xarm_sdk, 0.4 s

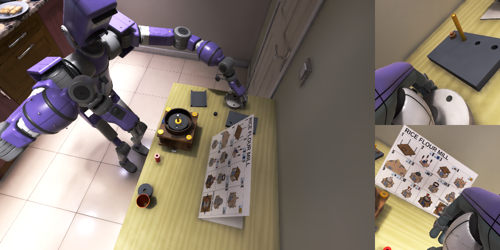R 458 -215 1162, 1 0 -100, 98 18 1, 14, tips 15 33 125, 21 61 125, 4 61 125, -13 61 122. L 674 354 883, -1 -5 -100, -99 12 0, 96, tips 15 11 124, 21 -105 124, 4 -102 125, -12 -101 122. Base. Camera 816 -452 1786, -27 48 -83, 86 50 1
right.set_servo_cartesian([457.6, -215.0, 1161.6, 179.6, -0.1, 100.1])
right.set_gripper_position(122)
right.move_thumb(15.3, 32.6, 124.6)
right.move_index(21.1, 61.3, 125.4)
right.move_middle(4.4, 61.4, 125.4)
right.move_ring(-12.7, 61.3, 121.6)
left.set_servo_cartesian([674.5, 353.7, 882.6, 180.0, -2.8, -97.2])
left.set_gripper_position(850)
left.move_thumb(15.1, 10.6, 123.5)
left.move_index(20.8, -104.7, 124.3)
left.move_middle(4.2, -102.2, 125.0)
left.move_ring(-12.4, -101.0, 121.6)
base.move(0.0, 0.0, 0.0)

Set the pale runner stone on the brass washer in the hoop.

right.set_servo_cartesian([457.6, -215.0, 1161.8, 179.6, -0.1, 100.1])
right.move_thumb(15.2, 32.7, 124.6)
right.move_ring(-12.7, 61.0, 121.9)
left.set_servo_cartesian([674.3, 353.8, 882.6, 180.0, -2.8, -97.2])
left.set_gripper_position(691)
left.move_thumb(16.3, -39.8, 124.7)
left.move_index(19.8, -73.7, 129.0)
left.move_middle(4.2, -86.9, 126.0)
left.move_ring(-12.4, -90.8, 122.5)
